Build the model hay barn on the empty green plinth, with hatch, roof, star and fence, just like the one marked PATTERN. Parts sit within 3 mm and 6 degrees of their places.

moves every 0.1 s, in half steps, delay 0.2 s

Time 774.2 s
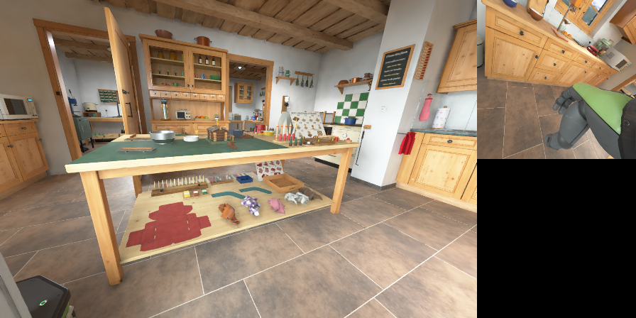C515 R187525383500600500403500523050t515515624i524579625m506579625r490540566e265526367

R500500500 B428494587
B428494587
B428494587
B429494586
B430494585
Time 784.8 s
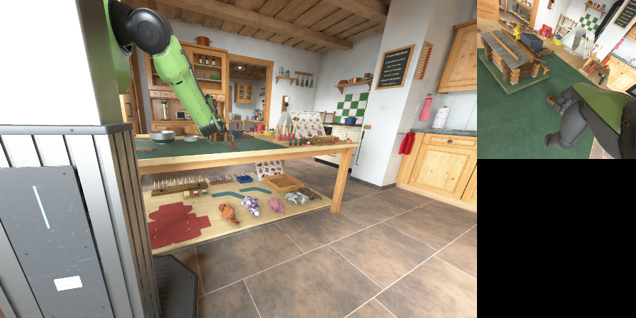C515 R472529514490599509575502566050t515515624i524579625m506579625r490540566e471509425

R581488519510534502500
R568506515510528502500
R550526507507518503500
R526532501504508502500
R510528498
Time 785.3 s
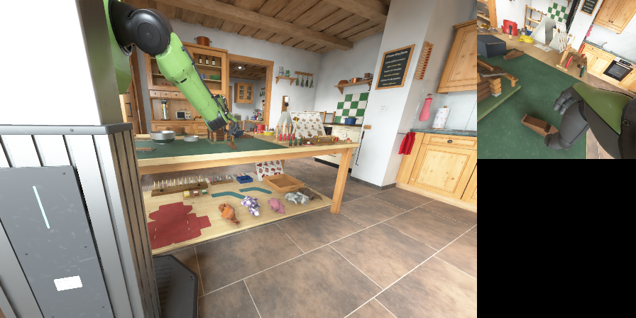C515 R491528520491597520591500542050t515515624i524579625m506579625r490540566e479503428

R501516498
hold
hold
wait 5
R499510502499502502500
R498522504501502503500t500505500i500496500m500496500
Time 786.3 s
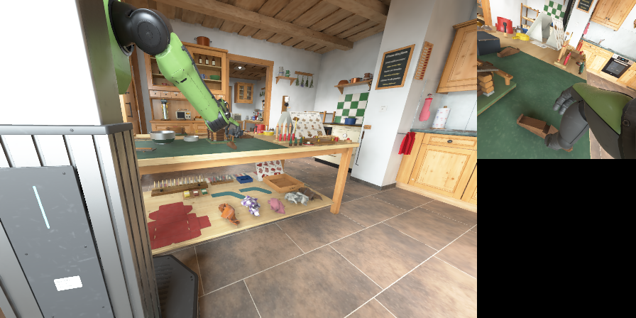C515 R493532520491597522591500541050t515515624i524579625m506579625r490540566e480503427

R498536504500502504500t500506500i500495500
R502546501500502504500m500495500
R502546501500502504500t500504500i500496500m500496500
R500538500t500501500i499499500m500499500
R500528500501500503500t500507499i499497500m500497500r500500498
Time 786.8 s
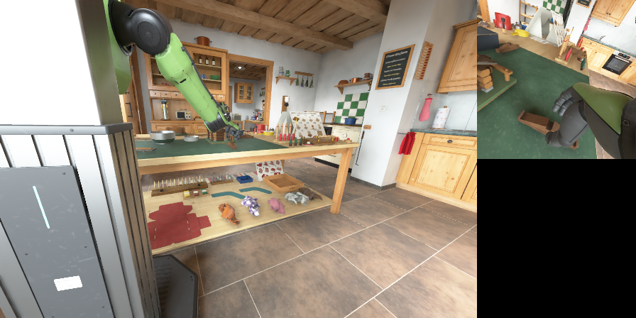C515 R493539520488597522592502539041t515520624i524575625m506575625r490540566e478504426

R501520498t500501500i499500500m500499500r499500500
R501510498t500507499i500497500m500496499r500500499
Rt500498500i501499500m500499500r500500501
R500500500t500504500i500498500m500498500
Rt500501501i500497501m500498501
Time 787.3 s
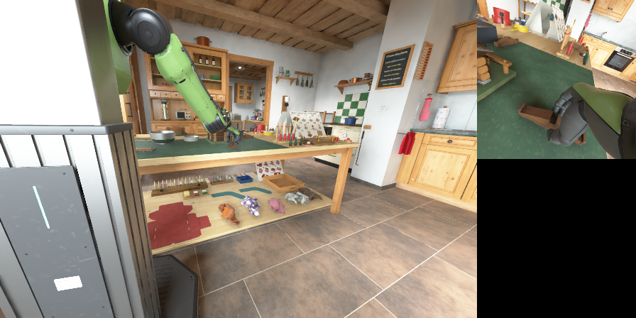C515 R493546520487597522592504539033t515524624i523572625m506571625r490540565e477506425

Rt500503500i500496500m500496500
Rt500503500i500495500m500496500
Rt500504500i500494500m500495500
Rm500496500
Rt500503500i500495500m500496500
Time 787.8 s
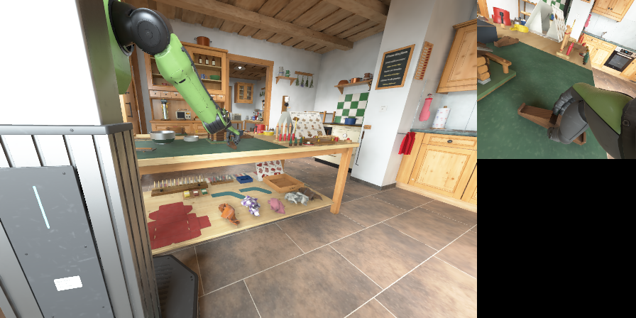C515 R493546520487597522592504539023t515528624i524566625m506566625r490540566e477506425

Rt499501500i500494500m500495500
Rt500503499i500498499m500499499
Rt501510497i499496498m500497498r500500498
Rt502517494i499494497m500495497r500500497
Rt502517494i499492497m499493497
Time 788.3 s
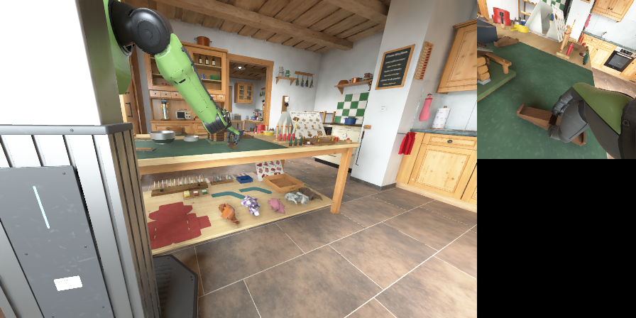C515 R493546520487597522592504539018t515530624i524562626m506562625r490540566e477506425

Rt501516495r500500497
Rr500500497
Rt501515496
Rr500500497
R500498500
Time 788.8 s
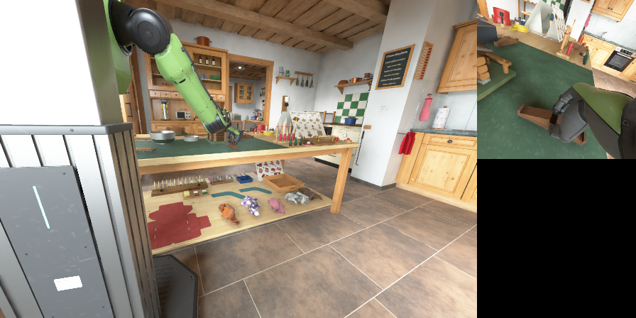C515 R493546520487597522592504539015t515532624i524562625m506563625r490540561e478506425

R500490500
R500480500t502515495r500501498
R497468501499500497500
R494458499499498497500
R476454496497492497500r500501499
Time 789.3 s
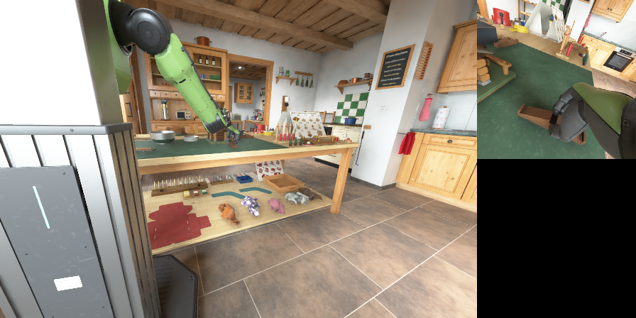C515 R493544520487597522592504538015t515532624i524562625m506563625r490541558e478505425

R454460490494482495500
R432480485491472496500
R420498482491466496500
R416508478490466498500
R415506475490464498500
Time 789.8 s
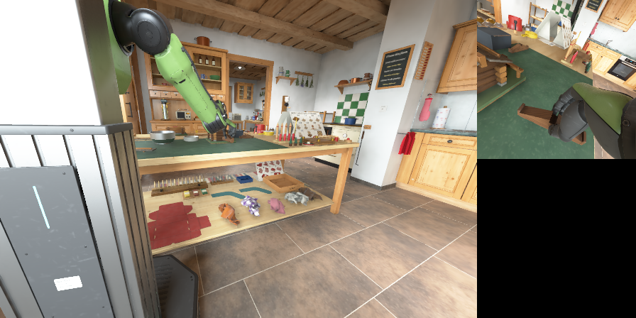C515 R485535518488598517587502549015t515532624i524562625m506563625r490542556e476506426

R415506470491464496500
R417502469493464497500
R418500468495464498500
R420498464495464498500
R423496461495464498500
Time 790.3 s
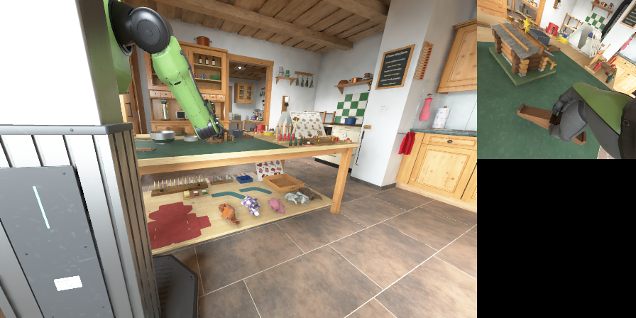C515 R464537511488599505567504574015t515532624i524562625m506563625r490542556e468513421

R424494459495464496500
R425492457497462497500
R428490455497464497500
R432486452499464497500
R435484449500464496500
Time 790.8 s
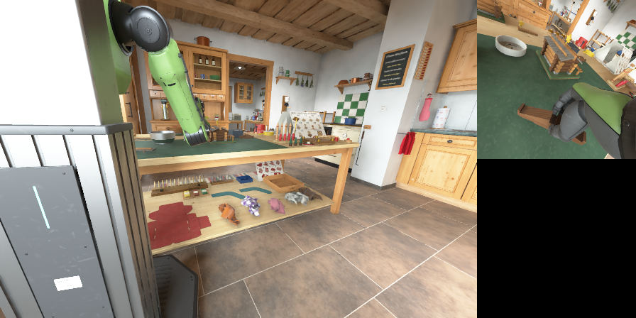C515 R445535500491600498539506592015t515532624i524562625m506563625r490542556e459519415

R438480448502464496500
R442478448502464496500
R446476445503464497500
R448476444504464495500
R457476450504468495500
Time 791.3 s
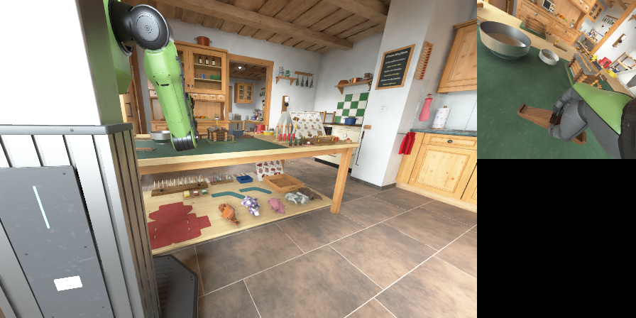C515 R427530486496600497504504600015t515532624i524562625m506563625r490542556e446524406

R465480456503474497500
R475484469503482499500
R485490480503488499500
R493494490
R497498497500498500500
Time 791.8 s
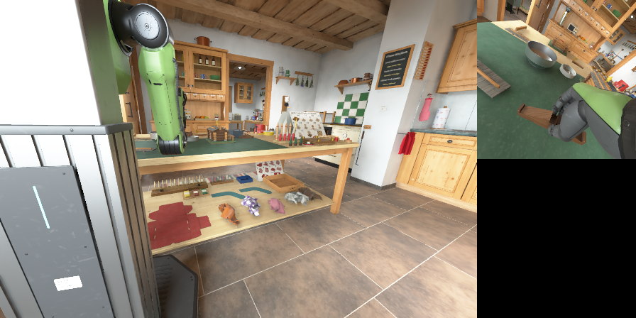C515 R419525475500600500482500598015t515532624i524562625m506563625r490542556e439526400

hold
hold
B500500498
B500500494
B500500487
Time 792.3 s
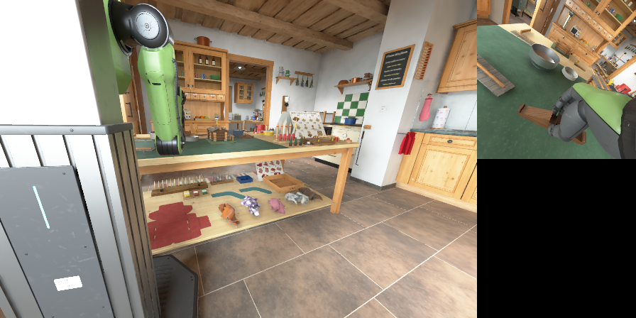C515 R418525474500600500479500598015t515532624i524562625m506563625r490542556e438526399

B500500479
B500500472
B500500465
B500500459
B500500452
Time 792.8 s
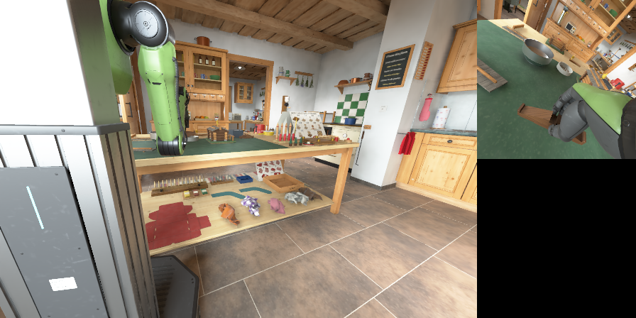C515 R428525472500600500487500599015t515532624i524562625m506563625r490542556e441526396

B500500447
R501500498 B500500441
B500500436
B500500432
B500500427
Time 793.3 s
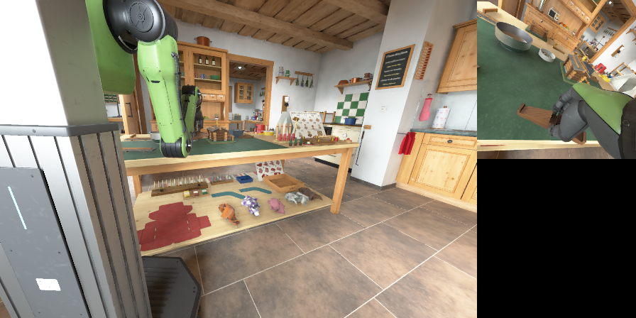C515 R451525465500600500507500600015t515532624i524562625m506563625r490542556e449526388

B500500423
B500500419
R503498499 B500500418
B500500415
B500500413
